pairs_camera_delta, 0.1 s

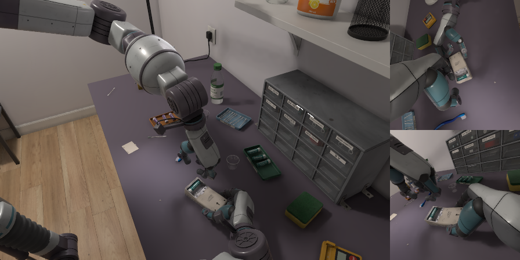R 63 221 795, -56 14 82, 68 -50 55, 37, tips 23 19 153, 22 96 155, 9 56 78. L -5 114 818, -28 50 82, -77 -62 11, 14, tips 24 -34 134, 26 -82 135, 9 -54 93. Camera 703, -3 -76 -65

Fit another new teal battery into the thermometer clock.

R: position x=-1 y=+3 z=+2 rotation rx=-0.3 ry=-0.2 rz=+0.0 grip=-15 thumb thumb_x=-1 thumb_y=+34 thumb_z=-8 index index_x=+4 index_y=-34 index_z=-9 middle middle_x=+0 middle_y=+0 middle_z=+0 | L: position x=+37 y=-13 z=+13 rotation rx=-7.9 ry=-7.2 rz=-8.0 grip=+14 thumb thumb_x=+0 thumb_y=+10 thumb_z=+1 index index_x=-2 index_y=-10 index_z=+1 middle middle_x=+0 middle_y=+0 middle_z=+0
